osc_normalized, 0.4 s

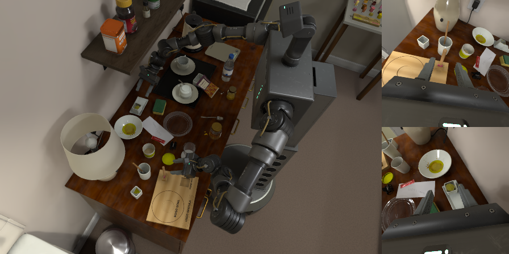R 727 -96 148, 31 66 -68, 91 -42 0, 60. L 445 342 185, 79 -2 -61, -1 -100 1, 50. Base. Camera 342 865 1458, 4 -51 -86, -98 -18 6

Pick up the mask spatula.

[0.000, 0.000, 0.000, 0.000, 0.000, 0.000, -0.09, -0.025, 0.017, -0.081, 0.009, -0.014, -0.014, 0.10, 0.000, 0.000, 0.000]
